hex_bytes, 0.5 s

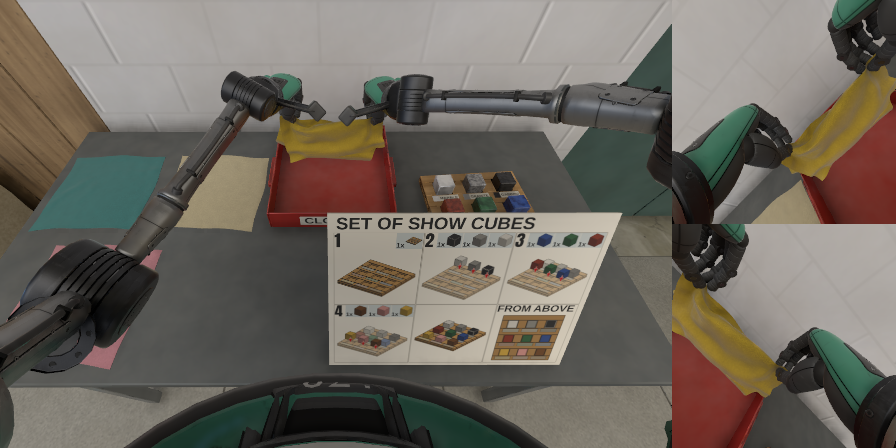R 84 433 594, 2 94 35, -26 -34 91, 0, tips 15 42 123, 21 56 125, 4 56 124, -13 52 122, -28 54 110. L -95 428 595, -1 94 35, -25 33 -91, 0, tips 15 -42 123, 21 -57 125, 4 -56 125, -13 -51 122, -27 -54 109. Base. Head 0 54. Camera 620, 0 82 58, 100 0 0

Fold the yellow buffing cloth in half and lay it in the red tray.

80E7B29F07FD7FE7FDFFF8008008008008008008008008008008008008008008008268439ED8087FB800FE8800800800800800800800800800800800800800800800800800800800800
